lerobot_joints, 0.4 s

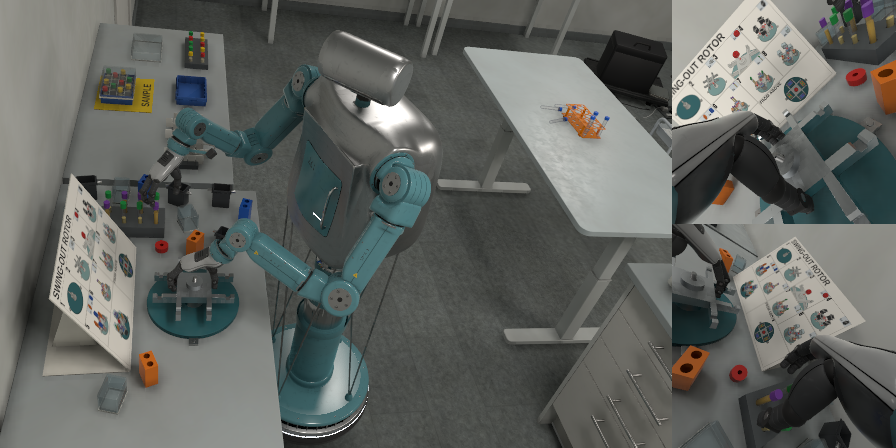R joints 19 20 -6 117 28 -92 -1, 464 -234 148, -1 -1 -100, 94 34 -1, 70, tips 15 4 124, 21 89 126, 4 90 125. L joints 29 13 -44 103 11 -77 29, 470 44 73, 1 -1 -100, -94 33 -1, 87, tips 14 4 124, 21 -97 125, 4 -98 125. Torso joints 404. Base. Camera 894 1137 1329, -46 -61 -64, -87 47 18
{"right_j1.pos": 19.5, "right_j2.pos": 20.4, "right_j3.pos": -5.8, "right_j4.pos": 117.5, "right_j5.pos": 28.3, "right_j6.pos": -92.4, "right_j7.pos": -1.2, "right_grip.pos": 73, "right_thumb_x.pos": 15.2, "right_thumb_y.pos": 4.3, "right_thumb_z.pos": 124.4, "right_index_x.pos": 21.1, "right_index_y.pos": 88.7, "right_index_z.pos": 125.5, "right_middle_x.pos": 4.1, "right_middle_y.pos": 89.8, "right_middle_z.pos": 125.3, "left_j1.pos": 28.9, "left_j2.pos": 13.4, "left_j3.pos": -44.1, "left_j4.pos": 102.6, "left_j5.pos": 10.8, "left_j6.pos": -77.2, "left_j7.pos": 28.8, "left_grip.pos": 90, "left_thumb_x.pos": 14.2, "left_thumb_y.pos": 4.0, "left_thumb_z.pos": 124.0, "left_index_x.pos": 21.3, "left_index_y.pos": -97.4, "left_index_z.pos": 125.2, "left_middle_x.pos": 4.4, "left_middle_y.pos": -97.6, "left_middle_z.pos": 125.4, "t1.pos": 403.8, "forward.pos": 0.0, "left.pos": 0.0, "turn_left.pos": 0.0}

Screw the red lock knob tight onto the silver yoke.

{"right_j1.pos": 22.2, "right_j2.pos": 20.0, "right_j3.pos": -14.7, "right_j4.pos": 97.3, "right_j5.pos": 42.0, "right_j6.pos": -76.9, "right_j7.pos": -27.6, "right_grip.pos": 55, "right_thumb_x.pos": 15.3, "right_thumb_y.pos": 10.6, "right_thumb_z.pos": 124.4, "right_index_x.pos": 21.1, "right_index_y.pos": 81.7, "right_index_z.pos": 125.6, "right_middle_x.pos": 4.1, "right_middle_y.pos": 82.9, "right_middle_z.pos": 125.3, "left_j1.pos": 30.0, "left_j2.pos": 15.0, "left_j3.pos": -42.1, "left_j4.pos": 107.9, "left_j5.pos": 13.4, "left_j6.pos": -82.5, "left_j7.pos": 28.2, "left_grip.pos": 100, "left_thumb_x.pos": 15.2, "left_thumb_y.pos": 9.5, "left_thumb_z.pos": 123.9, "left_index_x.pos": 21.4, "left_index_y.pos": -102.4, "left_index_z.pos": 125.3, "left_middle_x.pos": 4.4, "left_middle_y.pos": -103.6, "left_middle_z.pos": 125.5, "t1.pos": 403.8, "forward.pos": 0.0, "left.pos": 0.0, "turn_left.pos": 0.0}
